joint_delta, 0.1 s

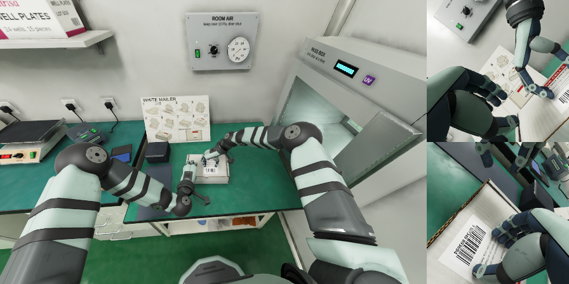R joints 103 17 35 72 0 -33 -82, 564 -72 875, -7 2 -100, 25 97 0, 43, tips 13 12 104, 17 67 105, 3 67 105, -10 68 102. L joints 104 7 31 118 -24 85 -59, 511 10 932, 63 -11 -77, -74 19 -64, 25, tips 13 -21 105, 18 -58 106, 4 -58 105, -11 -58 102. Torso joints 757. Base. Camera 134 -14 1492, 69 -12 -72, -17 -99 0

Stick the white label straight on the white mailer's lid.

R493499499497497503498500t500499500i500500500m500500500r499501500 L499501501498500498499499t500500500i500500500m500500500r500500500 B500500500
